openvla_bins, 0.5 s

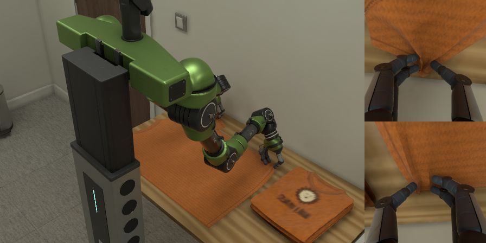R 403 189 2003, 3 79 61, -68 -43 59, 27, tips 0 -25 145, 12 21 146, -12 17 147. L 174 -39 2324, 15 75 64, -68 -39 62, 23, tips 0 19 145, 12 -24 146, -12 -19 146. Base. Camera 2109, 0 -82 -58

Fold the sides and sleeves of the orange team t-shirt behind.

124 126 130 128 128 128 25 128 132 128 128 122 127 128 123 128 126 129 126 128 128 128 15 128 122 128 128 132 128 128 133 128 128 128 128
